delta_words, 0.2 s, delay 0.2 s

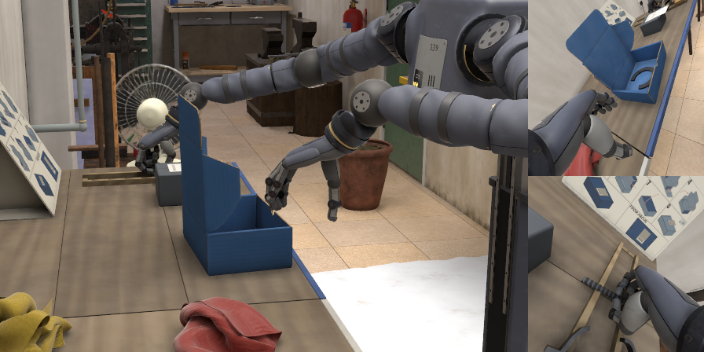R -279 542 2168, 0 100 0, -98 0 -18, 0, tips 17 37 105, 19 56 107, 7 44 67, -10 40 60, -21 40 54. L 69 405 1400, -8 100 4, 87 9 -49, 79, tips 15 0 124, 21 -94 125, 4 -94 126, -13 -95 122, -27 -94 107. Base. Camera 1372, 0 24 97, 100 0 0

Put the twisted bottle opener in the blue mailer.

R up 18 tipaway 0t504524482i506474478m500500497r500501498l500501498 L right 0 open 1t500500500m501500500r500500500l500499499 B500500500
